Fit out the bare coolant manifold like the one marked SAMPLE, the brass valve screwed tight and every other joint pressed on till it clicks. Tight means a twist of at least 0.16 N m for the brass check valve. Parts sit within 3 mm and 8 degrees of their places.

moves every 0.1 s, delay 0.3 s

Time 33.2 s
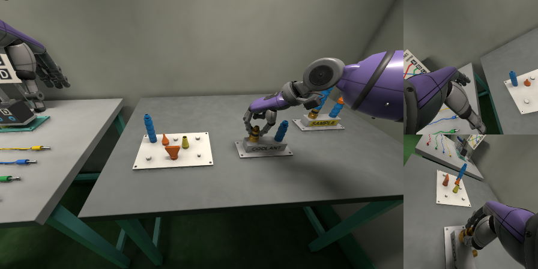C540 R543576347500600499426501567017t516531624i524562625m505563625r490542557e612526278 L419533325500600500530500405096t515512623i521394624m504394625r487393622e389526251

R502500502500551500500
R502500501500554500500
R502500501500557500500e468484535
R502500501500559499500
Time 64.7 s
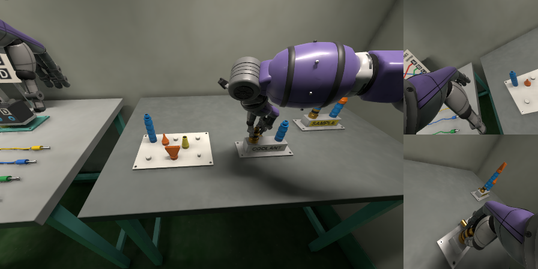C540 R543577348500600501592500540017t511530624i524561625m507564625r490543556e584516303 L419533325500600500530500405096t515512623i521394624m504394625r487393622e389525250

R502499498499520500500
R502499498499513499500t512526491i498494498m500487495
R502500498499510500500
R500500500500499500500t513526491
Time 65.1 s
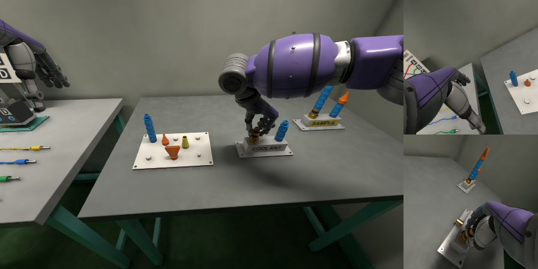C540 R543577348500600501600500508016t508530624i525560624m506564625r490543556e577513305 L419533325500600500530500405096t515512623i521394624m504394625r487393622e389525250

R500500500
Rt514526491i498492497
hold
hold
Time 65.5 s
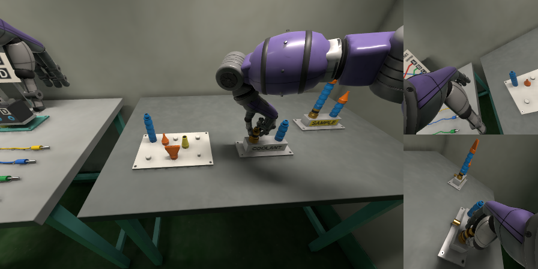C540 R543577348500600501600500502017t509530624i524561625m506563626r490543556e577513306 L419533325500600500530500405096t515512623i521394624m504394625r487393622e389525250

R500500501499507500500t514529489i497490496m499487494
R500500501499513500500t514530488i497489496m499486494e491497503
R500500501499517500500t515531488e488493503
R501500501500517500500
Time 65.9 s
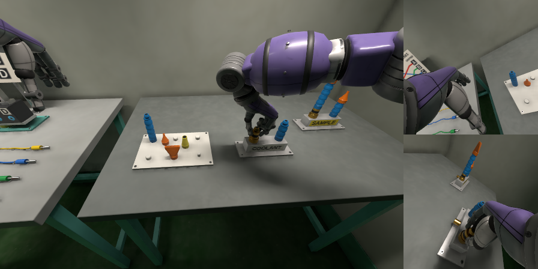C540 R543577347500600501600500497017t510530624i524561624m506563625r490543556e577513306 L419533325500600500530500405096t515512623i521394624m504394625r487393622e389525250

R501500501500511500500
hold
Rt518530488i497488496
hold
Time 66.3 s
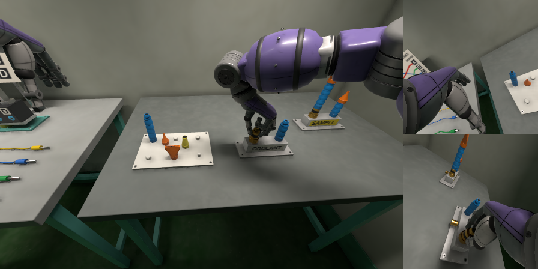C540 R543577348501600502598500480016t509531624i524561624m506563626r490543556e573512307 L419533325500600500530500405096t515512623i521394624m504394625r487393622e389525250

R500500500500500500500
Rt519530487
hold
hold
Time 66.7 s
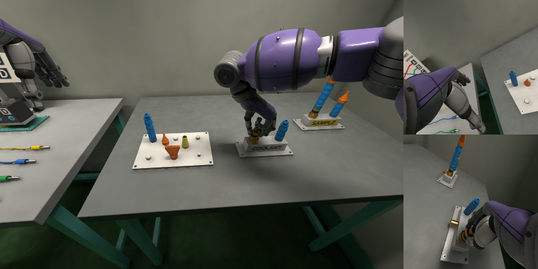C540 R543577348501600502598500480016t509531624i524561625m506563626r490543556e573512307 L419533325500600500530500405096t515512623i521394624m504394625r487393622e389525250

R501500501t515526490i498489496m500488494
R501500501499501501500t507511498i499495499m500495498
R501500501499500501500t500499500i500501500m500501500
R501500501499496501500t500499500
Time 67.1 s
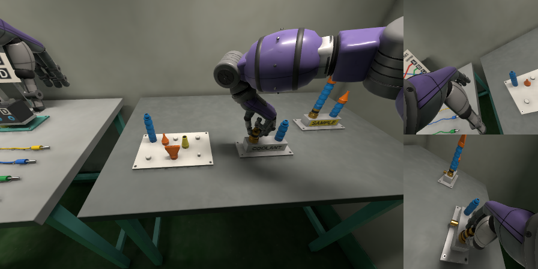C540 R543577347501600502598500481016t510531624i524561625m506563626r490543556e573512307 L419533325500600500530500405096t515512623i521394624m504394625r487393622e389525250

R500500501499488500500t501499500i500502500m500502500
R500500500499479500500t501499500i500503500m500502500
R500500499499467499500t501497500i500505500m500504500
R500500499500458499500t504491499i500509500m500508499r500498505e524494487
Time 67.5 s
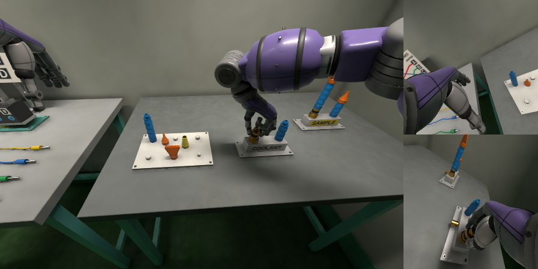C540 R543577348500600502599500488021t509528624i524563625m506565626r490543556e574512306 L419533325500600500530500405096t515512623i521394624m504394625r487393622e389525250

R501500499500453500500t505492499m500506499r500499505
R500500499499453500500t504496500r500500506
R500501499499453500500r500499505e540514478
R500501499500453500500t501502500r500499505e540524476
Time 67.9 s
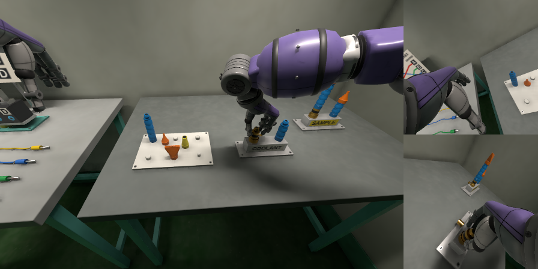C540 R543577348500600501591499541036t513520624i524571625m506572625r490541560e583510302 L419533325500600500530500405096t515512623i521394624m504394625r487393622e389525250

R501500500500454500500t501501500r500499503
R501500500501452500500 L500500500
R501500500500453500500
R501500500500455500500
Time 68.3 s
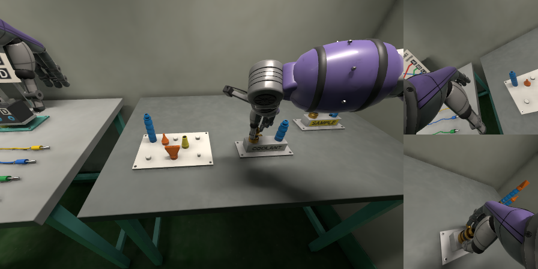C540 R543577347500600501538499592037t515520624i524573625m506573625r490540566e599517292 L419533325500600500530500405096t515512623i521394624m504394625r487393622e389525250

R500500500500461500500
R500499501500470501500
R496489501499481502500
R489479502498488502500
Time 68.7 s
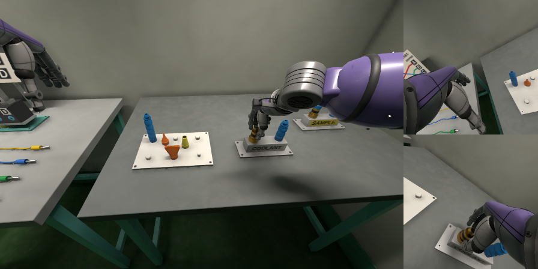C540 R543577347501600501479499598037t515520624i524573625m506573625r490540566e610524281 L419533325500600500530500405096t515512623i521394624m504394625r487393622e389525250

R472478504498490502500
R457484505499488501500
R447489506500486500500
R443490506500485500500
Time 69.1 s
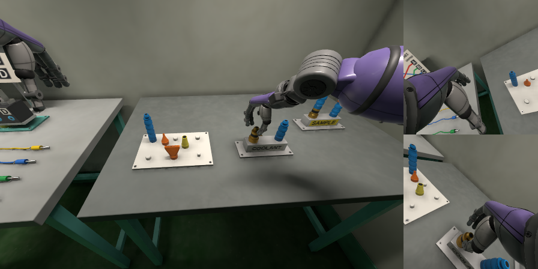C540 R535570348498600499461500592037t515520624i524573625m506573625r490540566e609522282 L419533325500600500530500405096t515512623i521394624m504394625r487393622e389525250

R441491506500485500500e461483532
R442491506501485500500e461484528
R443491506501485500500e459488526
R442491506500484501500e458493524
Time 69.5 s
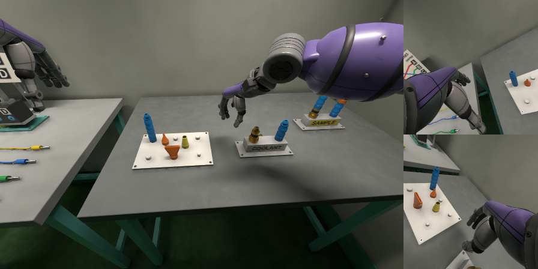C540 R515566351499600499445501583037t515520624i524573625m506573625r490540566e595516295 L419533325500600500530500405096t515512623i521394624m504394625r487393622e389525250

R442491507500484501500e454493522
R442490507501485500500
R444491506501485500500
R444491506501485500500
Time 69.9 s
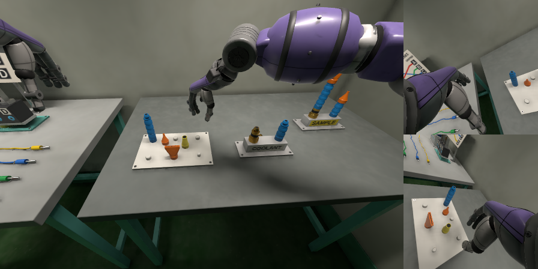C540 R488562354499600499426500567037t515520624i524573625m506573625r490540566e577512305 L419533325500600500530500405096t515512623i521394624m504394625r487393622e389525250

R447492506501486501500
R451494505501487501500e452504507
R457496505501489501500
R466499504501491500500
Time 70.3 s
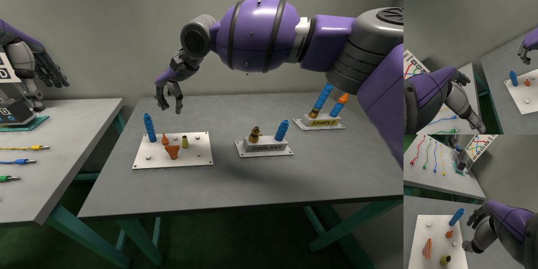C540 R469559356500600499415500552037t515520624i524573625m506573625r490540566e556512311 L419533325500600500530500405096t515512623i521394624m504394625r487393622e389525250

R477503503500493500500
R486506502500496500500
R494505501
hold
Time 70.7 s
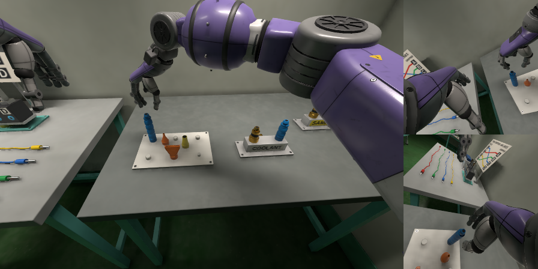C540 R454558357500600499408500539037t515520624i524573625m506573625r490540566e540515312 L419533325500600500530500405096t515512623i521394624m504394625r487393622e389525250

hold
hold
hold
R499509500501499500500t500502500
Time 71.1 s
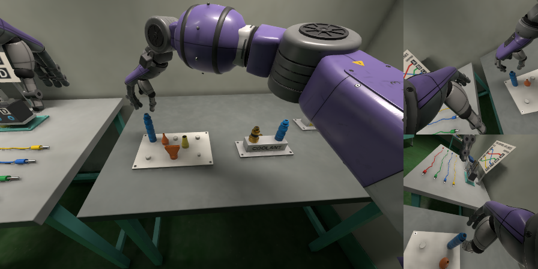C540 R452559358500600499408500539037t515520624i524573625m506573625r490540566e539516312 L419533325500600500530500405096t515512623i521394624m504394625r487393622e389525250

R499520499t501509499i499496500m500496500r500500499
R499532499t500502500i500499500m500499500r500500501
R500536500t500510498i499495499m500495499r500500498e500514503
R500535500t499496501i500502501m501502501r500500501
R500530500i500502501
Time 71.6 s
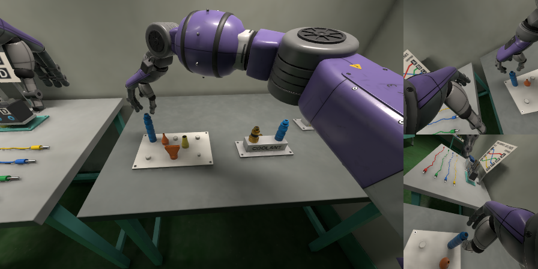C540 R452565357500600500407500538031t516525624i523571625m506571625r490540565e539520313 L419533325500600500530500405096t515512623i521394624m504394625r487393622e389525250

R500523500r500500501
R500516500m500501500
R500508500
hold
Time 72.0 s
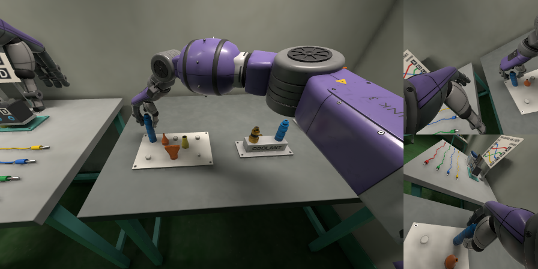C540 R452579357500600500407500538034t515522624i523572626m507572626r490540566e539525314 L419533325500600500530500405096t515512623i521394624m504394625r487393622e389525250

hold
Rt500504500i500496500m500497500
Rt500506500i500494500m500494500
Ri500494500
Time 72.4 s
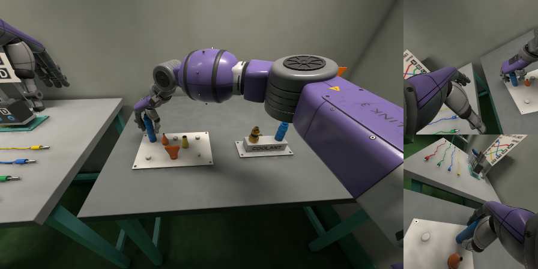C540 R452581357500600500407500538035t515522625i523572626m507572626r490540566e539527314 L419533325500600500530500405096t515512623i521394624m504394625r487393622e389525250

Rt500505500i500494500m500494500
Rt500505500i500494500m500494500
Rt501500500i500498500m500494500
Ri500499499m500494499
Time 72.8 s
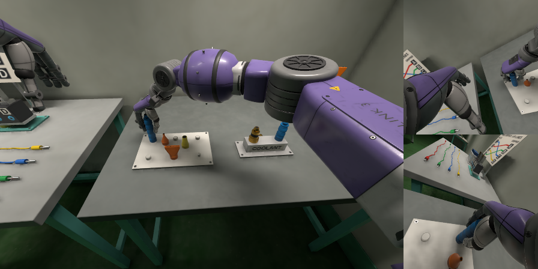C540 R452581357500600500407500538023t515527625i523565626m507566626r490540566e539526314 L419533325500600500530500405096t515512623i521394624m504394625r487393622e389525250

Rt501511497i499493498m500496498r500500499
Rt501521494i499489497m499495497r500500497
Rt501522494m499495497
Rt502519494m499493497r500500497
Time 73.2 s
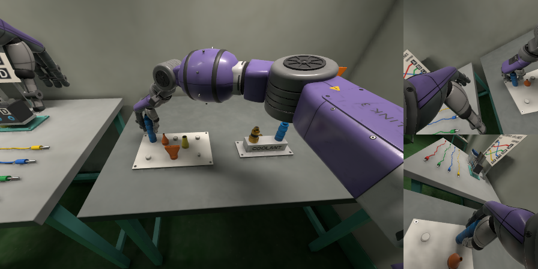C540 R452581357500600500407500538019t515528625i524563626m507561625r490540565e539526314 L419533325500600500530500405096t515512623i521394624m504394625r487393622e389525250

Ri498489497r500500497
Rr500500497
Ri498488496r500500497
hold
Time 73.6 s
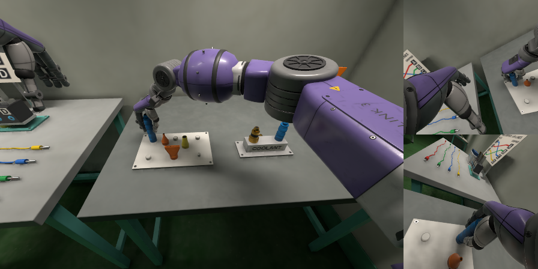C540 R452581357500600500407500538018t514530624i524563626m506562625r490540562e539526314 L419533325500600500530500405096t515512623i521394624m504394625r487393622e389525250

R500498500r500501497
R500488500
R502475500
R510464499500499500500t503519494r500501499e510480499
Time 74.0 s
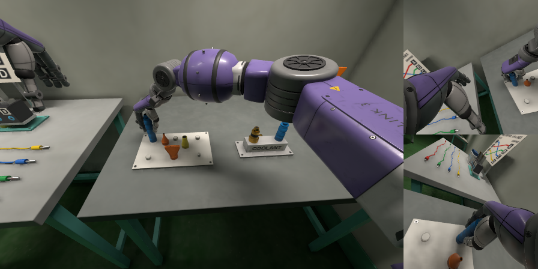C540 R452581357500600500407500538018t514529624i525563626m506562625r490541558e539526314 L419533325500600500530500405096t515512623i521394624m504394625r487393622e389525250

R521460498t503520494i497488496m500492497e521478499
R536468496500499500500t503521493i497487496m500491496r500501499e535481498
R548479495500498500500t503523493
R554488494t504525492i498485495m500490496
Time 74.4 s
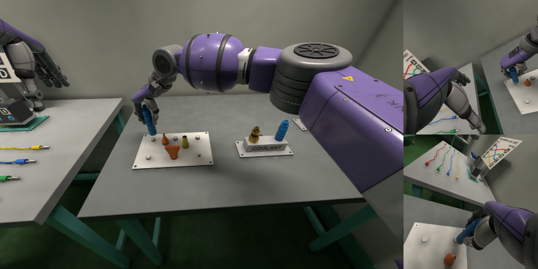C540 R456569357500600500407500537018t514529624i524563626m506562625r490542556e544520313 L419533325500600500530500405096t515512623i521394624m504394625r487393622e389525250

R556491494t504525491
R557492494499499499500
R556492494499498499500e546501485
R557492494e545500482
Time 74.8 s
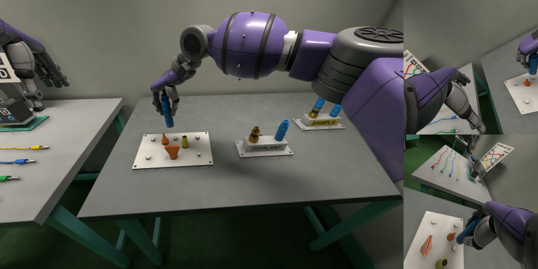C540 R479561354499600501406499535017t515530624i525563626m506562625r490543556e564517311 L419533325500600500530500405096t515512623i521394624m504394625r487393622e389525250

R555493494499498500500e542501480
R556493494
R557492495499498500500
R556492495
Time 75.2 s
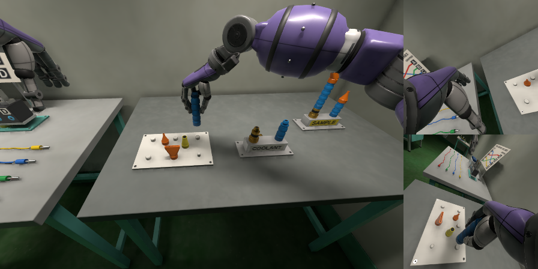C540 R502558352499600501406499533017t515530624i525563626m506562625r490543556e583517303 L419533325500600500530500405096t515512623i521394624m504394625r487393622e389525250

R555493494499499499500
R553494494499499499500e528502475
R547495495e522502479
R540497496500499500500
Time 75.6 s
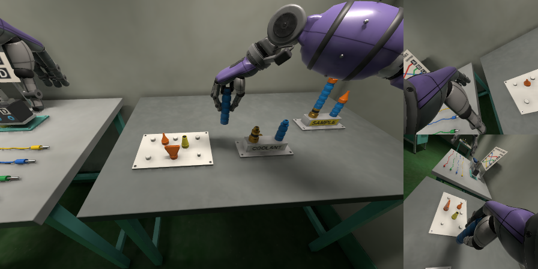C540 R525555349500600500405499532017t515530624i525563626m506562625r490543556e598520294 L419533325500600500530500405096t515512623i521394624m504394625r487393622e389525250

R533501497
R522504498500499499500
R513506499
R506505500
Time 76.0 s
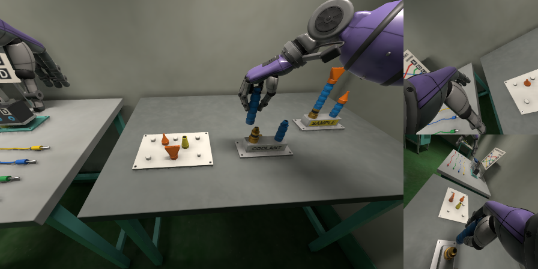C540 R539554348499600501405499530017t515530624i525563626m506562625r490543556e606523286 L419533325500600500530500405096t515512623i521394624m504394625r487393622e389525250

R502502500i497484494
hold
hold
R500502500499500501500t504527490i496483494m499488495
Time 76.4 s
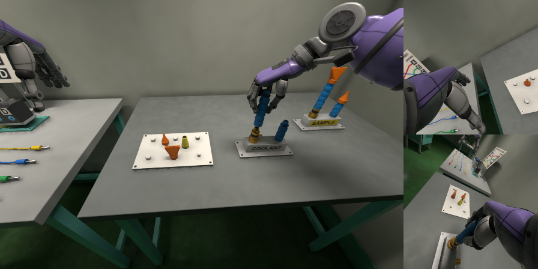C540 R543556348500600500405500530017t515530624i525563626m506562625r490543556e607523284 L419533325500600500530500405096t515512623i521394624m504394625r487393622e389525250

R500505500498500502500t504528489i496482493m499488494
R501506500498500503500
R501506500
R500507500
R500508500500500501500
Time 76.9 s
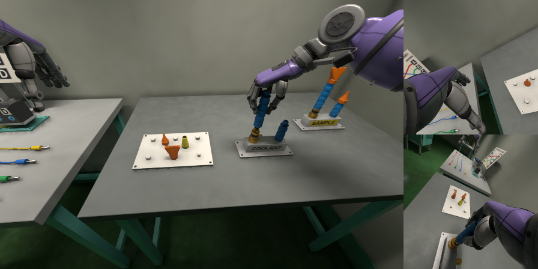C540 R543557348498600498405498530017t515530624i524563626m505561625r490543556e607524284 L419533325500600500530500405096t515512623i521394624m504394625r487393622e389525250

R500507500
R500507500
R500508500
R500509500
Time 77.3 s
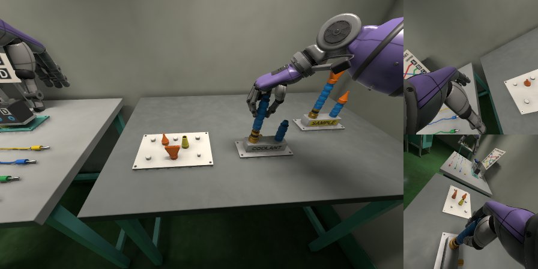C540 R543560348496600498405497530017t515530624i524563626m505561625r490543556e608525283 L419533325500600500530500405096t515512623i521394624m504394625r487393622e389525250

R500509500
R501511500
R501513500
R501515500i497484494
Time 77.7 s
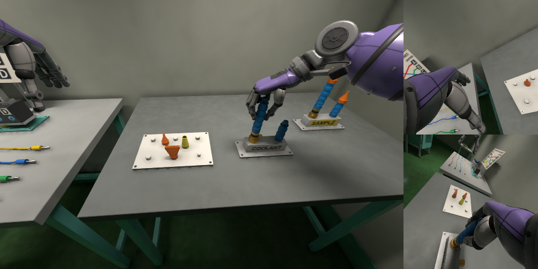C540 R543562348496600499405496530017t515530624i524562626m505561625r490543556e608526283 L419533325500600500530500405096t515512623i521394624m504394625r487393622e389525250

R501516500
R501516501
R501516501
hold
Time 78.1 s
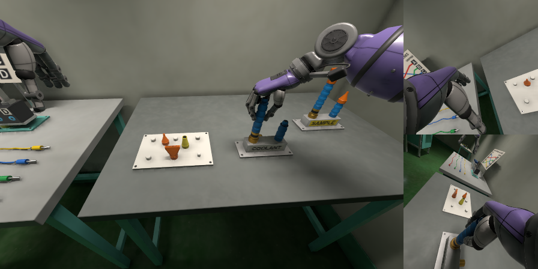C539 R543563348495600500405496530017t514530624i524562626m505561624r490543556e608526284 L419533325500600500530500405096t515512623i521394624m504394625r487393622e389525251

hold
R501510500
R501505500
R501501501
R501498500
R501498500
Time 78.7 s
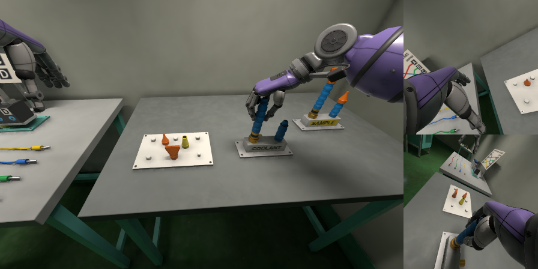C540 R543562348496600499405496530017t514530624i524562625m505561624r490543556e608526283 L419533325500600500530500405096t515512623i521394624m504394625r487393622e389525250

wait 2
Rt502522493i498487496m500491496
Rt501507498i499496499m500497499
Rt500499500i500501500m500501500
Rt500499500i500501500m500501500
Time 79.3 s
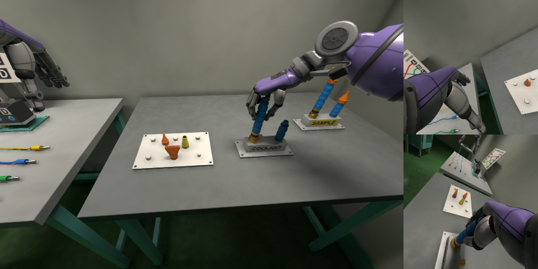C540 R543562347496600498405497530018t514529624i524563626m505561625r490543556e608526283 L419533325500600500530500405096t515512623i521394624m504394625r487393622e389525250

R500500500t500498500i500501500m500501500
Rt500498500i500501500m500502500
Rt500495500i499505499m500505499r500499502
R500500500t500493500i499508499m500509500r500499505
Rt501495500i500506499r500498506
Rm501504501r500499506
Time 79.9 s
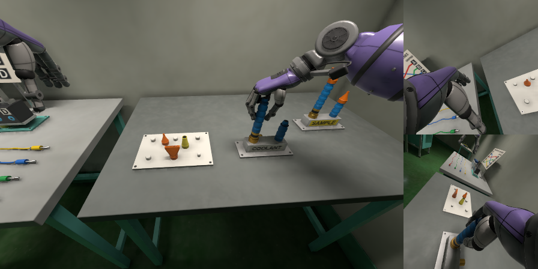C540 R543562348496600498405497530025t514526624i524567626m505565625r490542556e608526283 L419533325500600500530500405096t515512623i521394624m504394625r487393622e389525250

Rr500499505
hold
R500501500r500500502
hold
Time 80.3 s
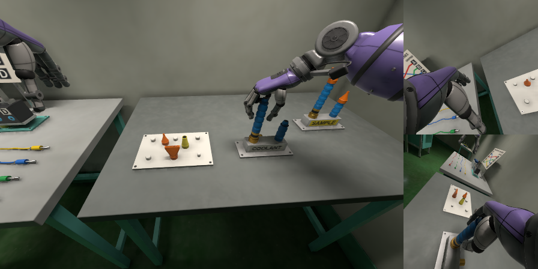C540 R543562348496600498405497530036t515521624i524573625m506573625r490540563e608526283 L419533325500600500530500405096t515512623i521394624m504394625r487393622e389525250

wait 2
R500498500
R500488500
R500476500500502500500
R500463500500503500500e496486502
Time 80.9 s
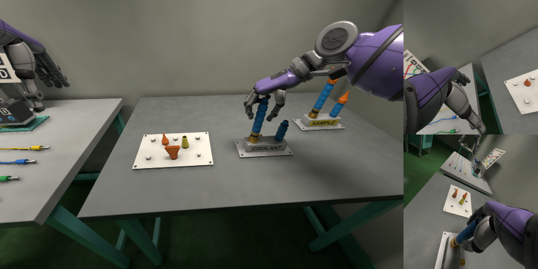C540 R543562347496600498405497530037t515521624i524573625m506573626r490540566e608526283 L419533325500600500530500405096t515512623i521394624m504394625r487393622e389525250

R498455500500504500500
R489452501500506499500
R478459502500509499500
R464478503500512499500
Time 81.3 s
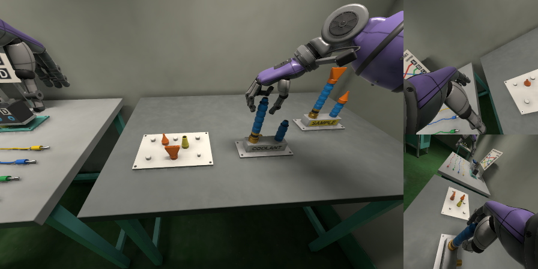C540 R543550347496600498406497533037t515521624i524573625m506573626r490540566e607521284 L419533325500600500530500405096t515512623i521394624m504394625r487393622e389525250

R454502503500513499500
R449519503500512499500
R451525503500511500500e482496516
R451528503500511500500e479495517
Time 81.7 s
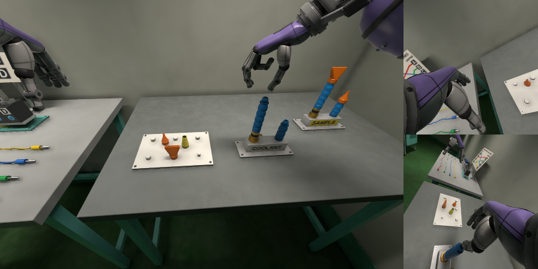C540 R530538349498600499412498547037t515521624i524573625m506573626r490540566e601516290 L419533325500600500530500405096t515512623i521394624m504394625r487393622e389525250

R452527504501511500500e476496518
R452528503501510500500e471497520
R451528503501511500500
R452527503501511500500
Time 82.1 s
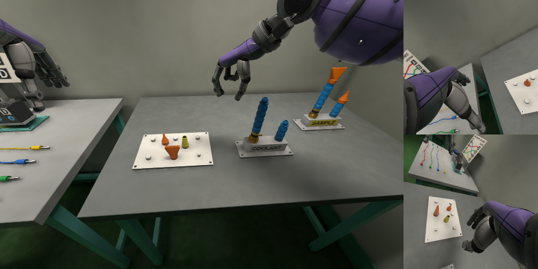C540 R510549350498600499420499561037t515521624i524573625m506573626r490540566e592514297 L419533325500600500530500405096t515512623i521394624m504394625r487393622e389525250

R452527503500511500500
R452528504500511500500
R453527504501510500500e455500516
R457526503501509499500
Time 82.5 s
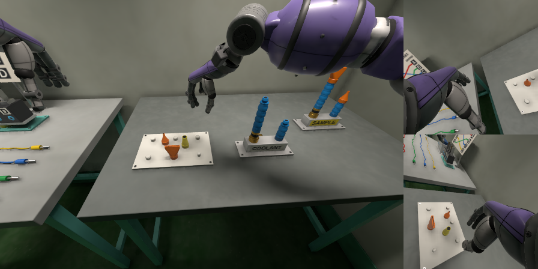C540 R490560351499600499431500572037t515521624i524573625m506573626r490540566e577514306 L419533325500600500530500405096t515512623i521394624m504394625r487393622e389525250

R461524503501509499500
R469522503500508500500
R476519502501506500500
R485516501501504500500
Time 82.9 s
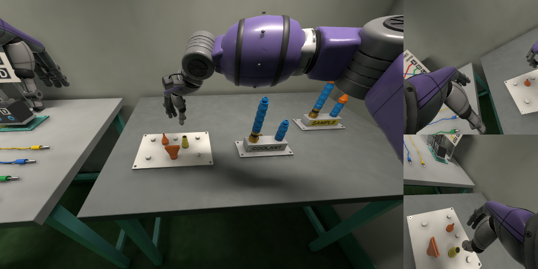C540 R474569353500600499440500580037t515521624i524573625m506573626r490540566e559515311 L419533325500600500530500405096t515512623i521394624m504394625r487393622e389525250

R491512500
R497508500500501500500
R499503501
hold
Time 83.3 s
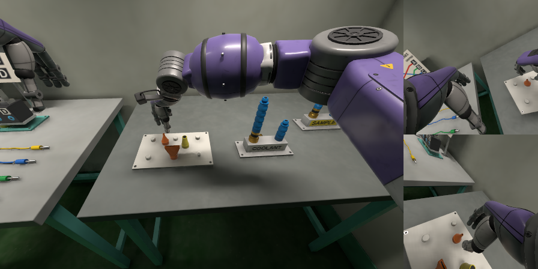C540 R465576353500600500447500585037t515521624i524573625m506573626r490540566e550518313 L419533325500600500530500405096t515512623i521394624m504394625r487393622e389525250

R500500500
hold
hold
R500510500
